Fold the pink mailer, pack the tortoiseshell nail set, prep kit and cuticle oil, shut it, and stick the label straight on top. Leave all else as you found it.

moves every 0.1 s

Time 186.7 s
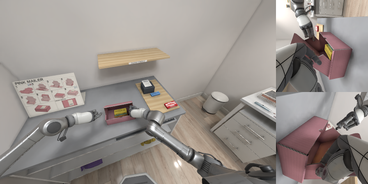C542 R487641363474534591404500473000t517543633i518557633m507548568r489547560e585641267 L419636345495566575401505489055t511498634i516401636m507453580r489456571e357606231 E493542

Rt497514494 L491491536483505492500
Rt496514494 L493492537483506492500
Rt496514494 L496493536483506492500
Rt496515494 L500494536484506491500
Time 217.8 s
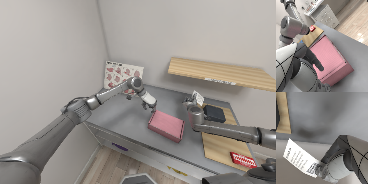C542 R603625375554479581469585543000t517543634i518554635m507548568r489546560e641583272 L517634350505599509412500548021t514475635i516423636m507453581r489456571e422592317 E493542

R485504493495481499500t501514495
R485503493495480499500t501514495
R485503492494480499500t501514495
R485503493494481499500t501513495
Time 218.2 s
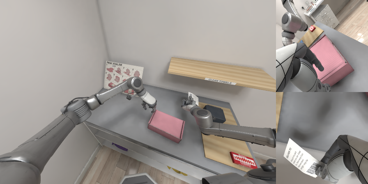C542 R596628373530485594461588526000t517543634i518554635m507548568r489546560e645574268 L517634350505599509412500548021t514475635i516423636m507453581r489456571e422592317 E493542

R485503494495481500500t501513495
R485503494495480500500t501514495
R486503493495480499500t501514495
R485503493495480499500t501514495
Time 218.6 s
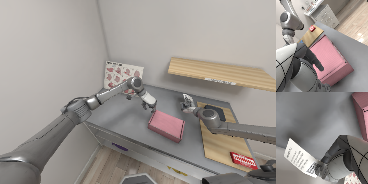C542 R588630371503492600456589509000t517543634i518554635m507548568r489546560e647567265 L517634350505599509412500548021t514475635i516423636m507453581r489456571e422592317 E493542

R484502493495480499500t501514495
R484502492495480499500t501514495
R483502490495480499500t501514495
R484502489495481499500t501514495
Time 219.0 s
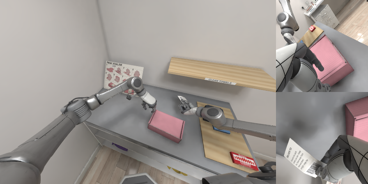C542 R580631368476499597458590490000t517543634i518554635m507548568r489546560e648567262 L517634350505599509412500548021t514475635i516423636m507453581r489456571e422592317 E493542

R483501487496481499500t501514495
R481499485496480499500t501514495
R479498480496480499500t501514495
R478497475497480499500t501514495
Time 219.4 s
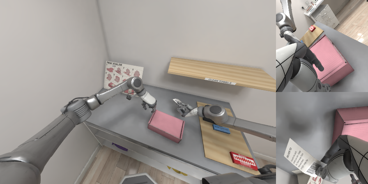C542 R572632361450506587464589473000t517543634i518554635m507548568r489546560e647571258 L516634350505599509412500548021t514475635i516423636m507453581r489456571e422592317 E493542

R476496470498481499500t501514495
R474494464498482500500t501514495
R473492460498482500500t501514495
R473492459498482500500t501514495i502489496
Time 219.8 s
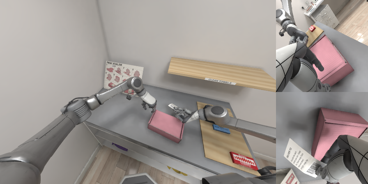C542 R561630346430509571473588462000t517543634i518554635m507548568r489546560e648569256 L516634350505599509412500548021t514475635i516423636m507453581r489456571e422592317 E493542

R473492459499482499500t501514495
R472492459499482499500t500514495
R478494468499486500500t500513495i502488495
R488496483t501513495
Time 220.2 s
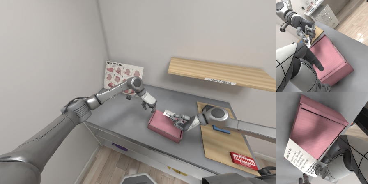C542 R551628331416510554483588456000t517543634i518555635m507548568r489546560e649566256 L517634350505599509412500548021t514475635i516423636m507453581r489456571e422592317 E493542

R496498495500497500500t501513495
Rt500513495
Rt500513495
R499506499t500513495 L508499502
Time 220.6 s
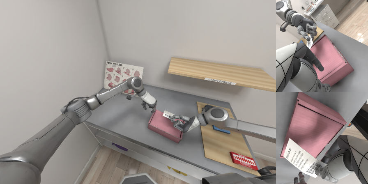C542 R549628329414510550484588455000t517543634i518555635m507548568r489546560e649566256 L517634350505599509412500548021t514475635i516423636m507453581r489456571e422592317 E493542

R499518500499500499500t500513495 L525499508
R499524500496500499500t500513495 L539499512
R499521498493499502500t500513495 L545499512
R498514496489500505500t500513495 L544501506
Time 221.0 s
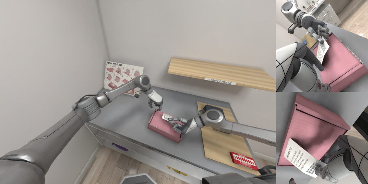C542 R549636329414512549484585450000t517543634i518555635m507548568r489546560e647573257 L530634355505600508412500548021t514475635i516423636m507453581r489456571e437589320 E493542

R497510495486500507500t500514495 L539503497501499499500
R497507496484500508500t500514495 L536504490
R497507496483500509500t500514495 L534506487
R498504497487500507500t500513495 L527505488
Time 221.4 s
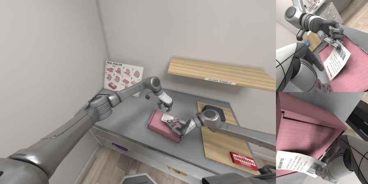C542 R548640328412513546475570433000t517543634i518555635m507548568r489546560e645580258 L546636353505600509412500547021t514475635i516423636m507453581r489456571e451587319 E493542

R499502498493500503500t500513495 L514502493
Rt500513495
R498499499500500500500t500514495
Rt500514495 L498499498
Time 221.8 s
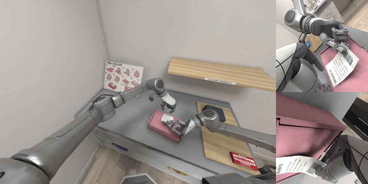C542 R548641328412513546473565429000t517543634i518555635m507548568r489546560e645581259 L550637351505599509412500547021t514475635i516423636m507453581r489456571e454587318 E493542

Rt500514495
R500499498t500513495 L501502496e502497501
R499499497t500513495 L503506492e502496501
R498499497t500514495 L504509489e502496501
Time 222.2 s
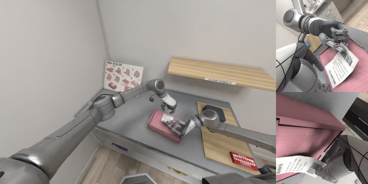C542 R548641327412513546473565429000t517543634i518555635m507548568r489546560e645581258 L550638350505599509412500547021t514475635i516423636m507453581r489456571e454587319 E493542

R498499497t500514495 L505510488e503497501
R498499497t500514495 L505510489e504499500
R498499497t500514495 L505510489e505501499
R498499497t500514495 L504508490e504501499
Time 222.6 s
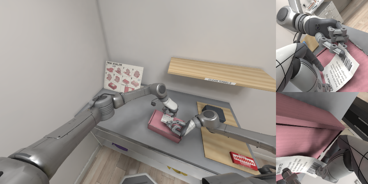C542 R547641327412513546473565429000t517543634i518555635m507548568r489546560e645581258 L553643345505599509412500547021t514475635i516423636m507453581r489456571e454586319 E493542

Rt500514495
Rt500514495
Rt500514495
Rt500514495
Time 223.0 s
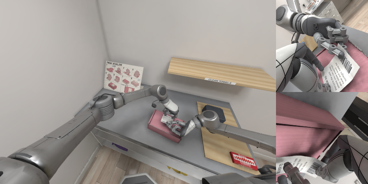C542 R547641326412513546473565429000t517543634i518555635m507548568r489546560e645581258 L554644344505599509412500547021t514475635i516423636m507453581r489456571e454586319 E493542

Rt500513495
Rt500513495
R499500499t500514495 L498499498
Rt500514495
Rt500514495
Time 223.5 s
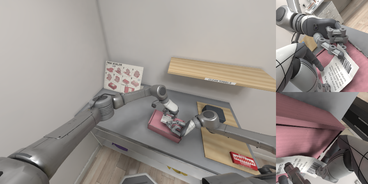C542 R547641326412513546473565429000t517543634i518555635m507548568r489546560e645581258 L553644344505599509412500547021t514475635i516423636m507453581r489456571e454586319 E493542

Rt500514495 L499498499
Rt500514495
Rt500514495 L499499499
R500499500t500514495 L498502498
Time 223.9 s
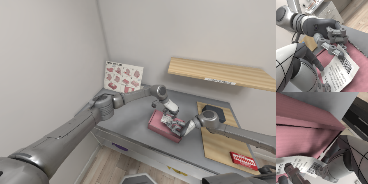C542 R547641326412513546473565429000t517544634i518555635m507548568r489546560e645581258 L553644344505599509412500547021t514475635i516423636m507453581r489456571e454586319 E493542

R500500500t500514495 L498505497
Rt500514495 L498505498
R499500500t500514495 L499505498
Rt500514495 L499505498
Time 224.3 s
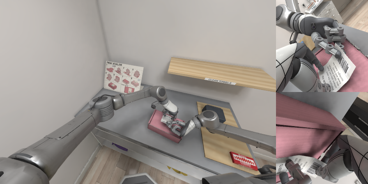C542 R547641327412513546473565429000t517544634i518555635m507548568r489546560e644582258 L553646344505599509412500547021t514475635i516423636m507453581r489456571e453588318 E493542

Rt500514495 L499506498e504499500
Rt500514495 L499506499e504498500
Rt500514495i502489496 L499507499e504499500
Rt500514495
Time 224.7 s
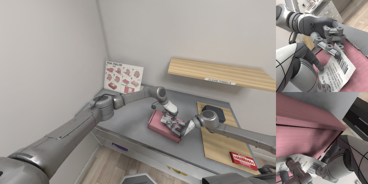C542 R548641327412513546473565429000t517543634i518555635m507548568r489546560e645582259 L554647344505599509412500547022t514476635i516424635m507453581r489456571e454586319 E493542

Rt500514495 Lt500498499
Rt500513494 Li500499500
Rt500513494
Rt500513494
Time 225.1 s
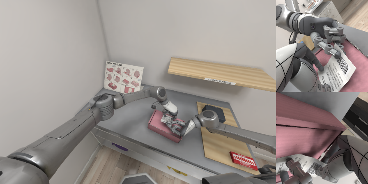C542 R548641327412513546473565429000t517543633i518555635m507548568r489546560e645582259 L554647344506599509412501547022t514477634i516424635m507453581r489456571e454586320 E493542

Rt500514495 Lt500498500i501500500
Rt499511496i501492497 Lt500494499i501505499m500500498r500500499
Rt500504499i501497499 Lt501489498i502511498m500500496r500500497
R500498499t500499500i500501500 Lt501483497i502516497
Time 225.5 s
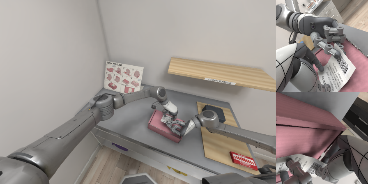C542 R548641327412513546473565429000t517543633i518555635m507548568r489546560e645582259 L554647344505599509412500547021t514476634i517426635m507453579r489456570e454586320 E493542

L498506499t501482496i502516496m500500496r500500497
R500498500t500499500i500501500 Lt501485497i500506498m500500497r500500497
R500498500t500499500i500502500 Lt499506502i498486503m500500502r500500503
Rt499497500i499504500 Lt498512503m500501504
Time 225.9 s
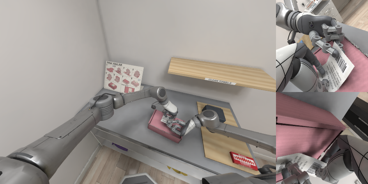C542 R548641327412513546473565429000t517541634i518557635m507548568r489546560e645582259 L553647344505599510412500547007t516467632i517434633m507453576r489457568e454586320 E493542

R498498497t499493500i498510499m500499503r500499503 Lt497513503
R497499494i498512499m500499505r500498506 Lt498513502i499489502m500500503
R496499492i498513499m500499509r500498508 Lt498513502i499489502
R496499492i498511501r500498507 Lt498510502i499492502m500499501
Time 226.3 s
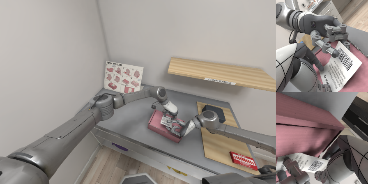C542 R547641326412513546473565429005t516535634i517565634m507547573r489544566e645581258 L554647344505599509412500547021t514477634i517424635m507454580r489456571e454586320 E493542

R496499492i498509501m500501504r500499505 Li499494501
R496499492t500500501i498506502m500500502 Lt499503501i499496501
R495498492m500500502r500500502 Lt500499500
R495498491i498504502m500500502 Lt500499500i499499501
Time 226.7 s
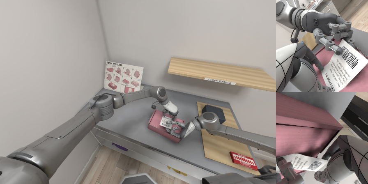C542 R545641324412513546473565429006t516534635i517567634m507547578r489543571e645581257 L553646344505599509412500547028t513481635i516421636m507453580r489456571e454586320 E493542

R495498491m500500502 Lt501497499
R495499491m500500502 Lt501497499
Lt501496500i500501500
Ri499501501 Lt501495500i501503499
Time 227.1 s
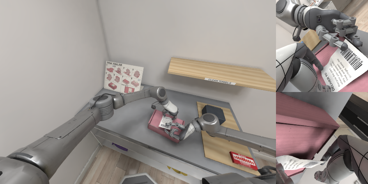C542 R544641321412513546473565429008t516535635i516571636m507547580r489543571e645581257 L554647344506599509412501547027t514479634i515419636m507453580r489456571e454586320 E493542

Ri500496500 Li501503499
Lt501496500i501505499
Ri501496499 Lt501495500
Li501506499
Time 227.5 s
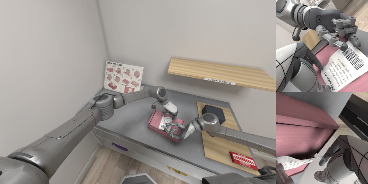C542 R544641322412513546473565429006t516535635i517567636m507547580r489543571e645581257 L554647344505599509412500547026t514478635i516420636m507453580r489456571e454586320 E493542

Lt501494499i501507499
hold
R500500500 Lt501494499i500504499
hold
